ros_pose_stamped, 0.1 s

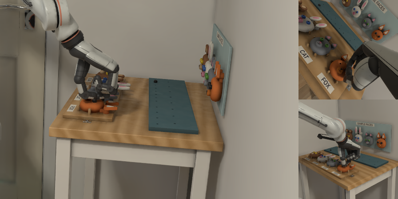R 437 -252 32, 0 -1 -100, 100 -7 0, 0, tips 24 59 151, 27 74 154, 9 61 104, -14 57 93, -30 55 84. Base. Camera -7 -1598 460, 40 87 -28, 92 -39 8
pose: {position: {x: 0.4367, y: -0.2519, z: 0.0325}, orientation: {x: 0.730, y: 0.683, z: -0.001, w: 0.003}}
gripper: {position: 0.0000}
thumb: {thumb_x: 0.0238, thumb_y: 0.0586, thumb_z: 0.1511}
index: {index_x: 0.0269, index_y: 0.0744, index_z: 0.1536}
middle: {middle_x: 0.0092, middle_y: 0.0614, middle_z: 0.1044}
ring: {ring_x: -0.0138, ring_y: 0.0570, ring_z: 0.0932}
little: {little_x: -0.0301, little_y: 0.0551, little_z: 0.0839}
base: {forward: 0.0000, left: 0.0000, turn_left: 0.000}

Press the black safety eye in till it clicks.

pose: {position: {x: 0.4353, y: -0.2492, z: 0.0370}, orientation: {x: 0.731, y: 0.682, z: -0.002, w: 0.001}}
gripper: {position: 0.0071}
thumb: {thumb_x: 0.0249, thumb_y: 0.0459, thumb_z: 0.1549}
index: {index_x: 0.0250, index_y: 0.0882, index_z: 0.1565}
middle: {middle_x: 0.0091, middle_y: 0.0619, middle_z: 0.1056}
ring: {ring_x: -0.0139, ring_y: 0.0573, ring_z: 0.0940}
little: {little_x: -0.0298, little_y: 0.0551, little_z: 0.0845}
